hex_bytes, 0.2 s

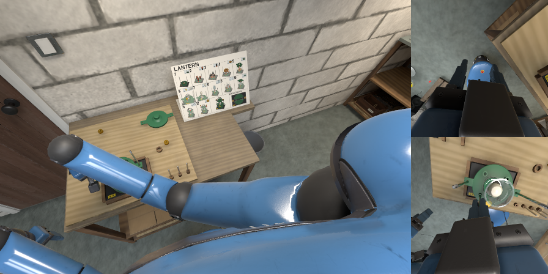R -374 608 259, -14 98 15, 73 0 68, 5. L -538 733 38, -8 100 3, 52 1 85, 54. Base. Camera 815, 0 83 56, 100 0 0

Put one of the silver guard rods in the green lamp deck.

7EF7FD851800800800FF48008008008008008006DB800800800
